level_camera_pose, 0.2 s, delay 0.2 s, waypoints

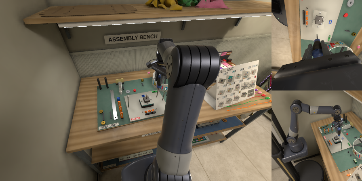R 150 450 554, 1 100 1, -63 0 78, 31. Base. Camera 688, 0 70 72, 100 0 0
R537612389501600501437500578031 B500500500

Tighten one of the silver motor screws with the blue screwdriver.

R531613387501600501437500578022 B501500500
